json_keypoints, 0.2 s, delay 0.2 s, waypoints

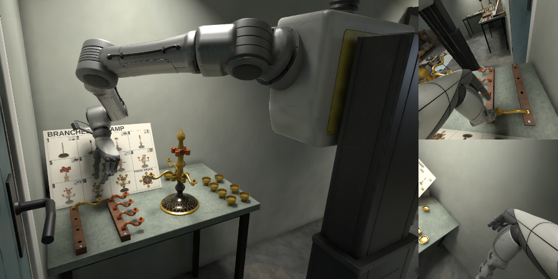R 585 -205 487, 0 -7 -100, 96 28 -2, 104, tips 9 -10 133, 25 112 135, 7 113 135, -11 113 131. L 541 523 125, 1 27 -96, 88 46 14, 13, tips 15 -30 134, 17 -71 136, 7 -47 80, -11 -44 71. Base. Camera -396 589 543, 84 -46 -28, -46 -88 5
{"right": {"points": [585.1, -197.2, 607.1, 526.0, -222.2, 488.4, 644.8, -187.9, 486.4], "thumb": [8.8, -10.0, 133.1], "index": [24.9, 112.3, 134.9], "middle": [6.5, 112.7, 135.3], "ring": [-11.4, 113.1, 131.3]}, "left": {"points": [540.0, 490.5, 240.6, 555.9, 530.2, 127.3, 526.8, 515.0, 122.7], "thumb": [15.2, -29.9, 134.1], "index": [16.5, -71.1, 135.5], "middle": [6.8, -47.5, 79.9], "ring": [-10.7, -43.7, 70.9]}, "base": [0.0, 0.0, 0.000]}

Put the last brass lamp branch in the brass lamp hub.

{"right": {"points": [584.4, -198.3, 607.3, 525.2, -223.1, 488.6, 644.0, -188.9, 486.6], "thumb": [8.8, -9.9, 133.1], "index": [24.9, 112.2, 134.9], "ring": [-11.4, 113.0, 131.4]}, "left": {"points": [529.4, 507.4, 196.2, 550.4, 548.0, 84.0, 517.1, 545.8, 81.9], "thumb": [14.8, -29.8, 134.1], "index": [15.9, -71.1, 135.6], "middle": [6.8, -47.4, 79.4], "ring": [-10.7, -43.9, 70.1]}, "base": [-0.2, 0.0, 0.000]}
